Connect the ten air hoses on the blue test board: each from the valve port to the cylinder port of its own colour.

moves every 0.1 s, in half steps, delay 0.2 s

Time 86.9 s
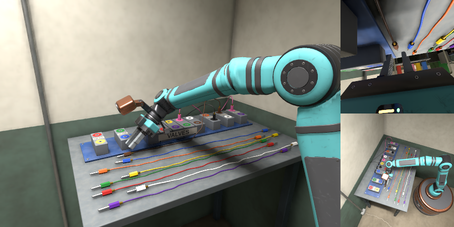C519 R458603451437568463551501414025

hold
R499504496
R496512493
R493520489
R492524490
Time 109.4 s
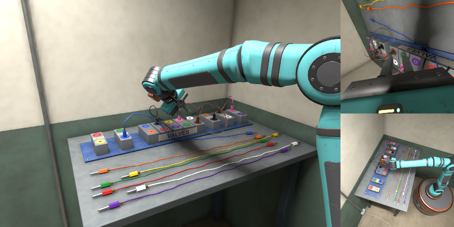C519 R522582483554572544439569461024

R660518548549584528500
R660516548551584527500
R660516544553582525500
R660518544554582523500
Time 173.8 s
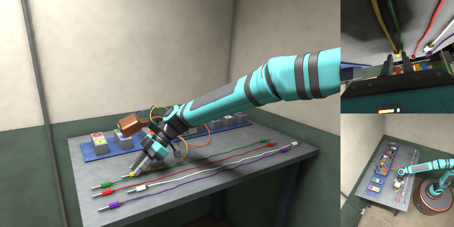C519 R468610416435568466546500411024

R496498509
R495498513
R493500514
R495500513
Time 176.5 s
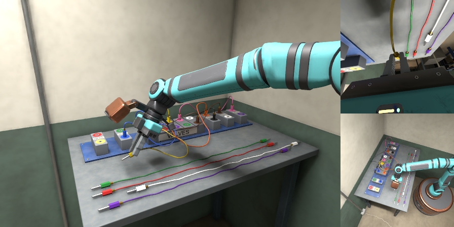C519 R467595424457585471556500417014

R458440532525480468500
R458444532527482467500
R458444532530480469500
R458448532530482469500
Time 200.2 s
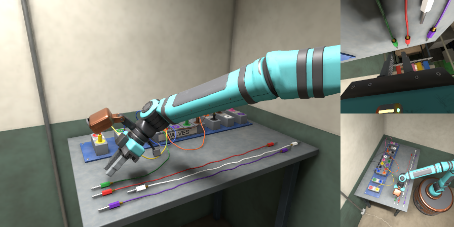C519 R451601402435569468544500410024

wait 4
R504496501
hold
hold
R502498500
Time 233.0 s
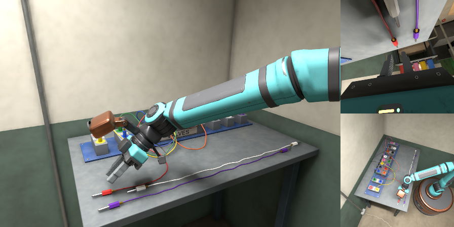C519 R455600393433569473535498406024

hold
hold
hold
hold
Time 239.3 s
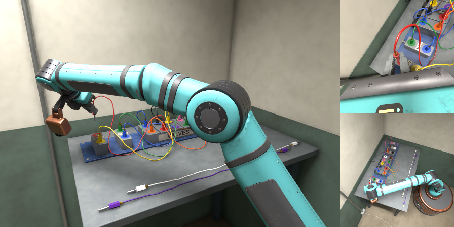C519 R422575470527573563592499461014

R502520500
R502508500
hold
hold
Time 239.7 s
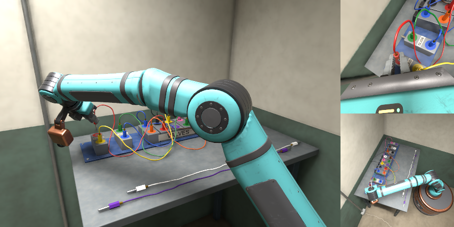C519 R422584470526573562592499462014

hold
R504504499502500500500
R504512499
R504522499
R504526499502500498500
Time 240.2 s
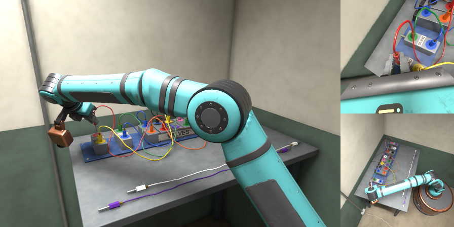C519 R422585470526573562592499462014

R504528499
R504528499
R504528499
R504530499
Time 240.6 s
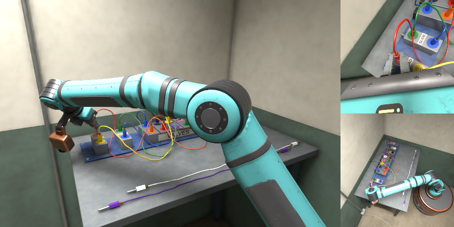C519 R422590470527572563592499462014

R502532500498500502500
R502536500496500501500
R502538502494500501500
R502544502
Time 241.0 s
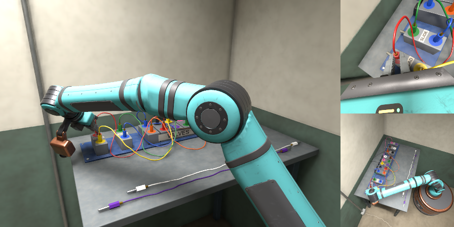C519 R422594469527572564592499462014

R504540501492500502500
R504532501
R504534501
hold
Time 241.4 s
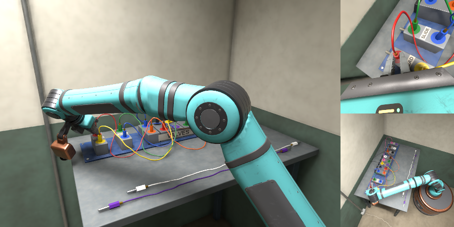C519 R422597470526572564592500462014

hold
hold
R504512499494502499500
R502498500498502498500
R502494500
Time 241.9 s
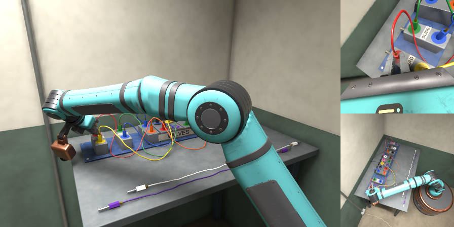C519 R422597470526572564593500462014

R504494499500500500510
hold
hold
hold
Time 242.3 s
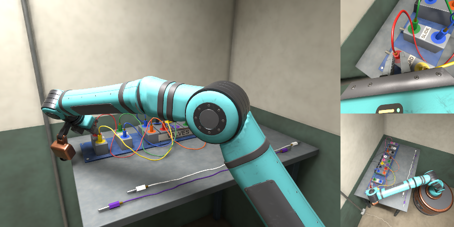C519 R422597470527572564592499461025

R502492498
R499482494498500500500
R498464490
R496438480495500503500
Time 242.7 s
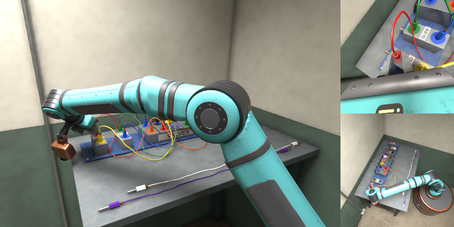C519 R422597469527572564592499462024

R496416472489502505500
R503402458478502511500
R514406446467504516500
R541430429456506524500
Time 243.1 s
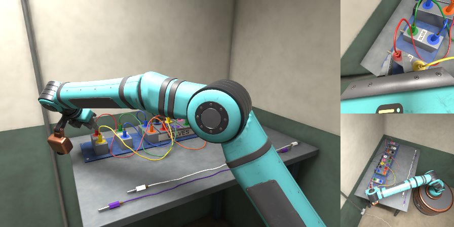C519 R421589467526574561592499462024

R566460411449510528500
R592494399444512533500
R606512390441516538500
R614524386441520540500
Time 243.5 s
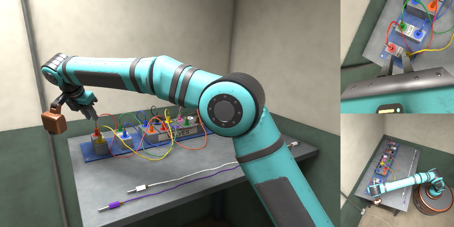C519 R426576456518589542591501459024

R618528385442524542500
R618530385444526541500
R618530385446528543500
R616530388449532544500
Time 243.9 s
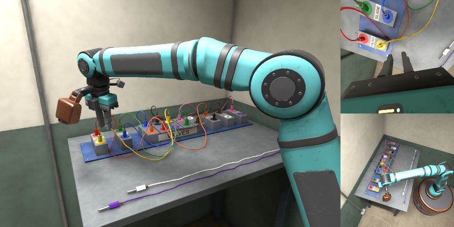C519 R444579437499600509586505448024

R615532390450536544500
R609534393452538544500
R602538399454540541500
R583546412460540540500
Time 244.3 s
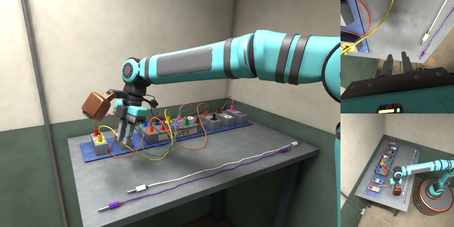C519 R463585418473594481573508432024

R562554429465536535500
R534558449474530528500
R513554468480522521500
R500540484489514513500
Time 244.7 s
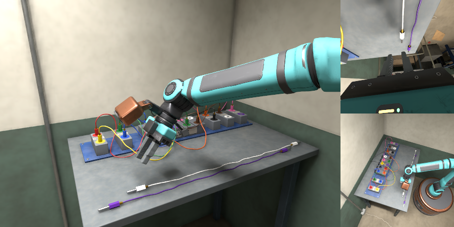C519 R478592402445578469554504416024

R498526490493508506500
hold
hold
hold
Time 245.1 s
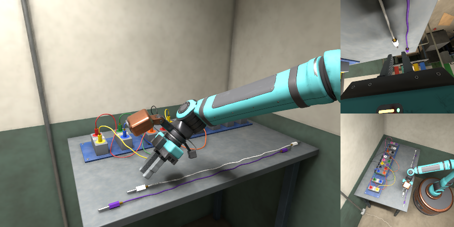C519 R479601398435569468544500410024

R498504498500500502500
R495514495
R490526492
R490534490
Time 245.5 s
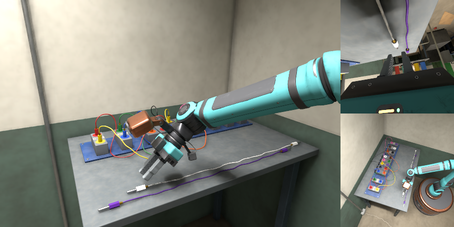C519 R479602398434568468543500410024

R490538492
R492538494
R495530497
R498522498
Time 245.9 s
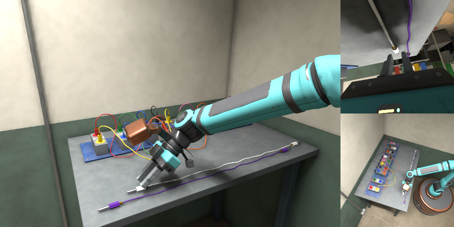C519 R477607397434568468543500410024

R502512498
R502506498
hold
hold
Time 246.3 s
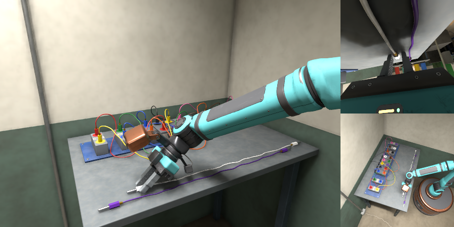C519 R476612396434568468543500410024

R502500498500500500476
hold
hold
hold
hold
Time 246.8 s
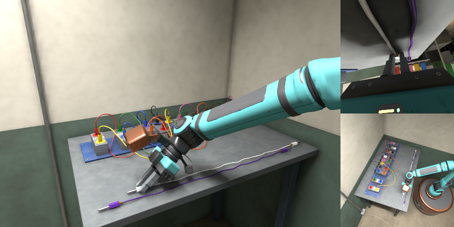C519 R477612396434568468543500410014

hold
R502492500502498498500
R502482502505494495500
R503460503508488488500
R504438507511482483500
R502420520513478477500
R502414536516474472500
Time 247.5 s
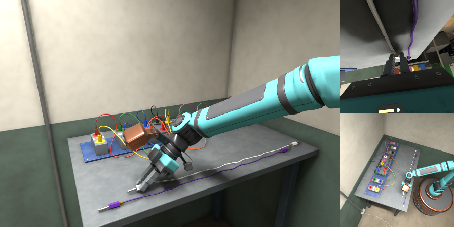C519 R477609396437570468546501411014

R498414556518470471500
R497418570520470471500
R498422582522470472500
R504424589525470474500
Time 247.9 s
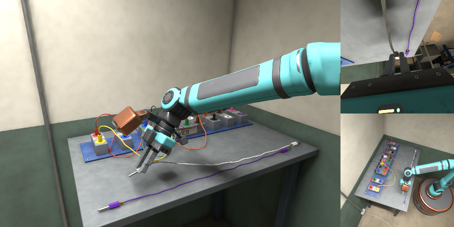C519 R477596402453582467559501419014

R512428598525468474500
R522434606527468475500
R532440616528470477500
R541444620530470479500
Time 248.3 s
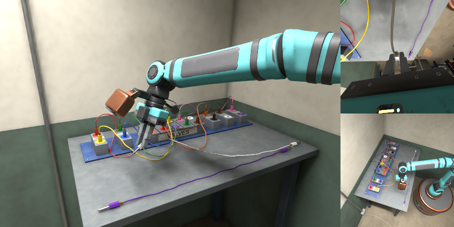C519 R477583417473592472573501431014

R547446625530470479500
R549446626531470481500
R547450627531470481500
R549452626533470482500
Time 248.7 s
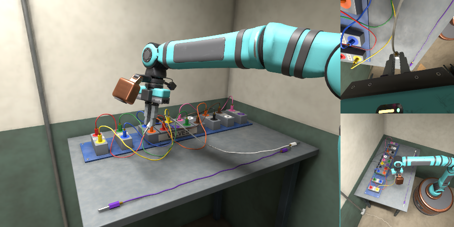C519 R483573437489598485584501446014

R546460623533470484500
R546464621536470486500
R545470619536468488500
R542474615537468490500
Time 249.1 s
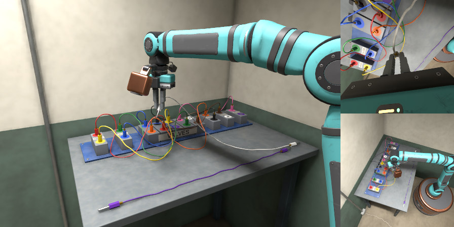C519 R490565459501600502592500462014

R542480614537468492500
R540484612538468494500
R537490609538468496500
R536494607538468497500
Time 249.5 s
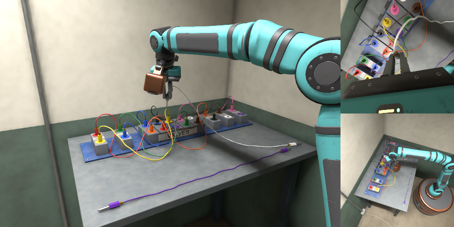C519 R497560479505597523598500479014

R534496605539470499500
R536498605537470500500
R534500603537470502500
R533500599536470504500
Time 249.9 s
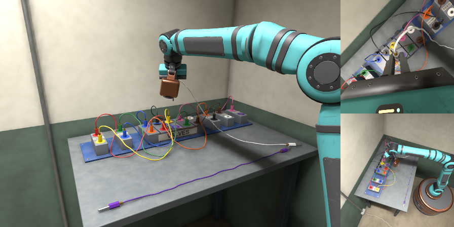C519 R504559498501590544600500498014

R527502584532474505500
R524504568526478504500
R516508546517486502500
R510510524511490502500
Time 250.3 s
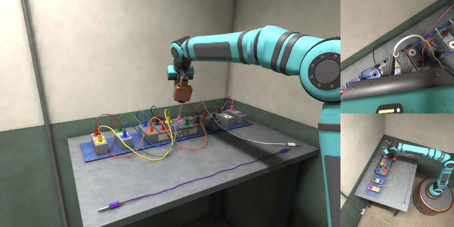C519 R508559514492580559599500513014

R504508509
R500502502502498502500
hold
R500498498
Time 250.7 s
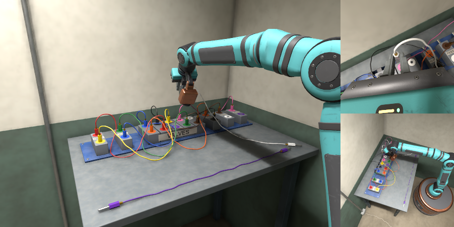C519 R511561522486574566598499522014

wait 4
R501498496
hold
hold
hold
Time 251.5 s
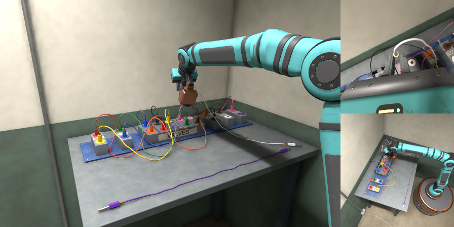C519 R511561522485574566598500522014

hold
R509498496
R521500495
R545504492502500502500
R565508487
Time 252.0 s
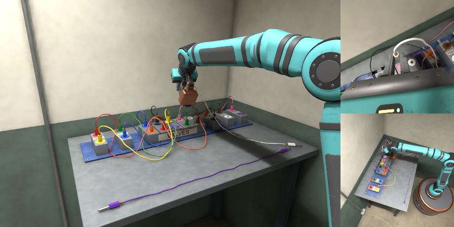C519 R511562522485574566598500522014

R573520486
R567534487
R543550492
R523560495
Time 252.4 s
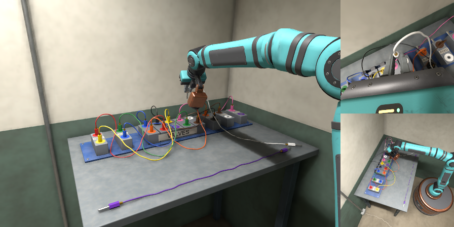C519 R522564520484573567597500522014

R507564496
R501564496
R502564498
R500562498
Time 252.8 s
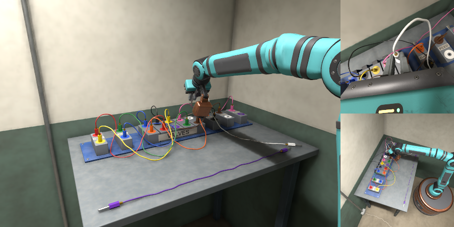C519 R526573520485573567598500522014

R498558502
R495548505
R492534510
R489520513
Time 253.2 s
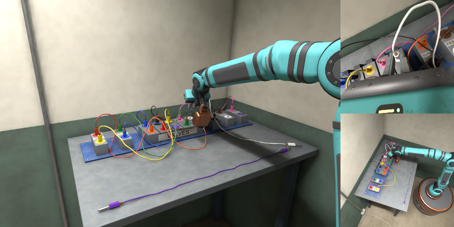C519 R526586520485573567598500522014

R492512510
R495510505
R500510502
R500510498
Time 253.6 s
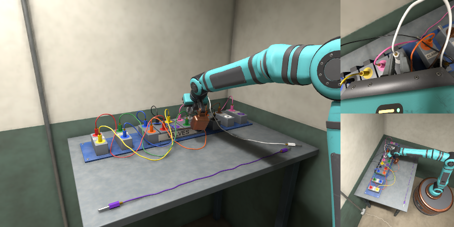C519 R524590522485573567598500522014

hold
hold
hold
R502502498
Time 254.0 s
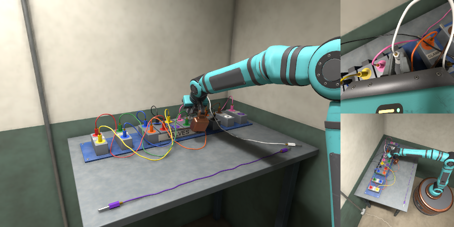C519 R524592522485573567598500522014

R502510498
R502520498
R500528498
R500538498
R500542500494500499500
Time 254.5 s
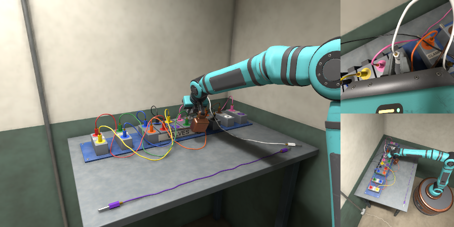C519 R524592522484572568597500522014

R500542500
R500548500489500498500
R500552502
R500550502
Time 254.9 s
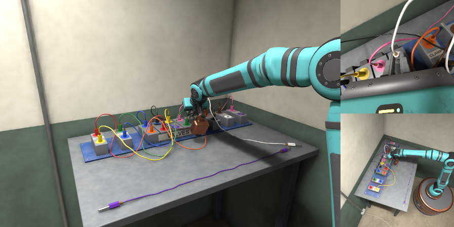C519 R524594522484571569597501522015

hold
R500536500491500498500
hold
hold
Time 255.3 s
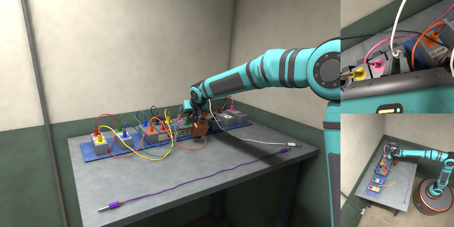C519 R524598522484572567597501522014

R500512500496500499500
R500498498498500500510
R500496498500500500505
R504494499
R503486497
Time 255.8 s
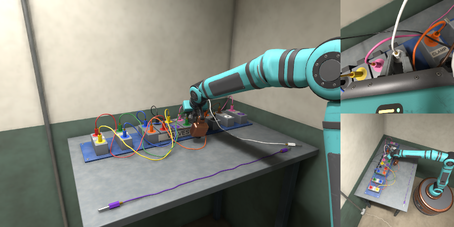C519 R523598522484572567597500522023

R502476498
R500464498
R498458502498502498500
R499462506
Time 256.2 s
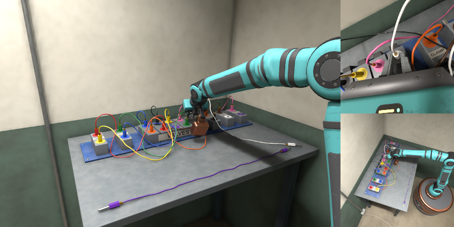C519 R524596522484572567597500522019

R498474511
R498486509
hold
hold
